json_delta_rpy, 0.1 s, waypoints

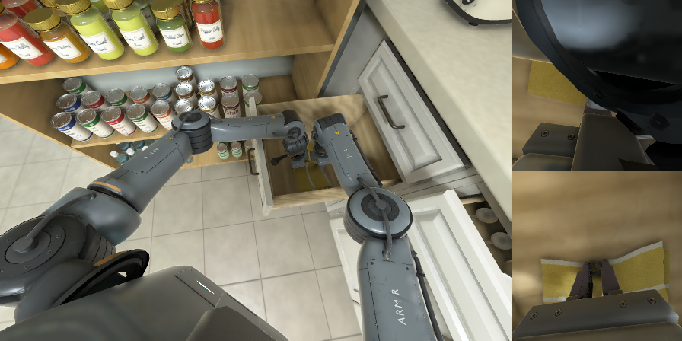R 628 -55 468, 16 -19 -97, -78 -63 0, 20. L 565 26 468, 17 -21 -96, -78 -62 0, 4. Base. Head 31 69. Camera 208 29 1178, 31 19 -93, 52 -85 0

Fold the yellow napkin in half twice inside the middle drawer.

{"right": {"position": {"x": -1.5, "y": -0.4, "z": -2.6}, "rotation": {"roll": -0.2, "pitch": 0.2, "yaw": -0.1}, "grip": 0.16}, "left": {"position": {"x": -1.0, "y": 0.7, "z": -1.6}, "rotation": {"roll": 0.2, "pitch": 0.2, "yaw": -0.2}, "grip": 0.05}, "base": {"forward": -0.1, "left": 0.5, "turn_left": 0.0}}
